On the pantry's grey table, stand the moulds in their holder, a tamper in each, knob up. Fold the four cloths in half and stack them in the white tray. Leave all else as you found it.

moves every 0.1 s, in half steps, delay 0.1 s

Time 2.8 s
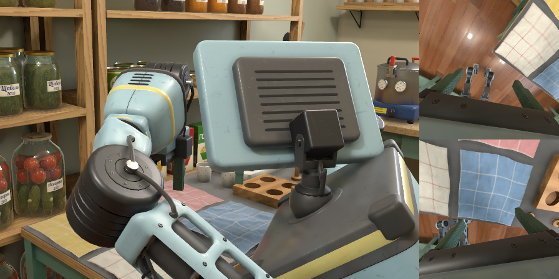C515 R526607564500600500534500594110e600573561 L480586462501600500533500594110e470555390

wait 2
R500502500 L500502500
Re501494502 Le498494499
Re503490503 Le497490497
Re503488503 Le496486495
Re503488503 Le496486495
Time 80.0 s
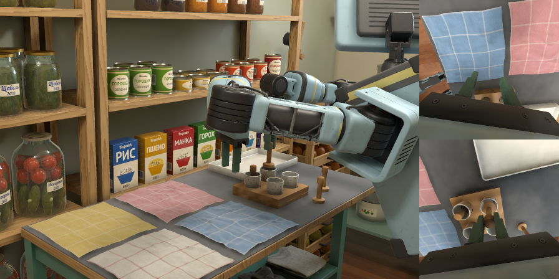C515 R554610648500600500567500575021e622568680 L516611585500600500448500586049e512551508

L482500462498468501500
L483498464498470501500
L485498471500476500500
L487498477500480500500
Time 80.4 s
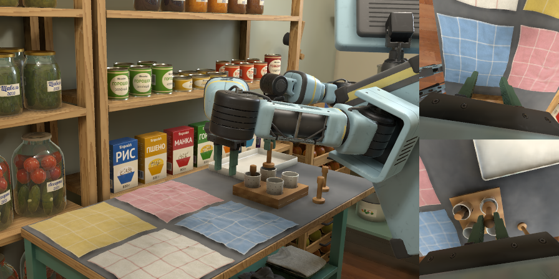C515 R554610648500600500567500575021e622568680 L513610577500600500431500572049e513552500

L491500484500486500500
L495500489500492500500
L498500494500496500500
hold
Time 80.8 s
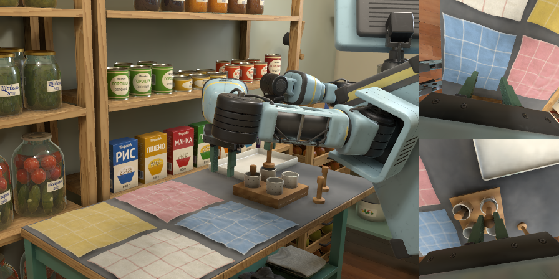C515 R554610648500600500567500575021e622568680 L511610575500600500425500567049e514553497

hold
R499502498
R499506498
R501512498
R501516498
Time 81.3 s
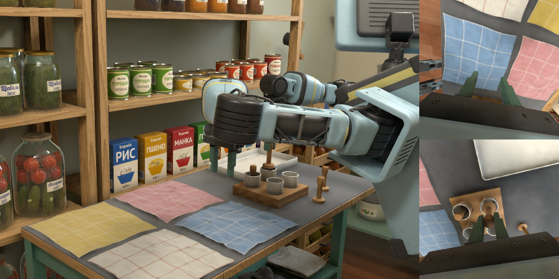C515 R554611648500600500567500575021e622569680 L511610575500600500425500567049e514553497

R499522498
R500530500
R500534500
R500534500
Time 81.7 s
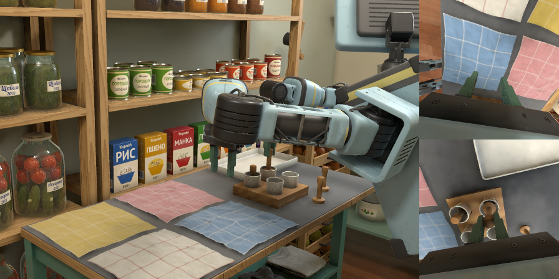C515 R554617648500600500567500574021e623573680 L511610575500600500425500567049e514553497

R500532500
R500526500
R502522499
R502516499
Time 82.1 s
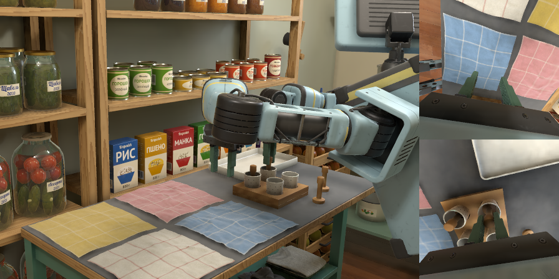C515 R554623647500600500567500574021e623576680 L511610575500600500425500567049e514553497

R500510500
R500508500
hold
hold
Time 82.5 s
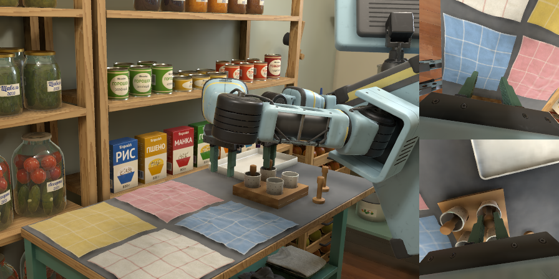C515 R554625647500600500567500574021e623577680 L511610575500600500425500567049e514553497

hold
R500500500500500500519
hold
hold
hold
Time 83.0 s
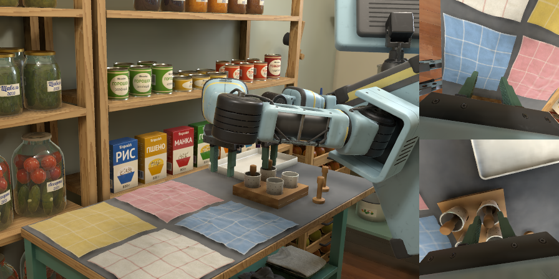C515 R554625647500600500567500574040e623577680 L511610575500600500425500567049e514553497

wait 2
R500494500
R500484500
R500470500500500500503e499478502
R501460498500500500504
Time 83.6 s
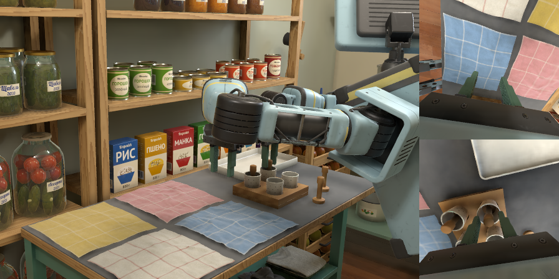C515 R554623647500600500567500574040e623575680 L511610575500600500425500567049e514553497

R515452489
R532452475
R552470459
R571492445
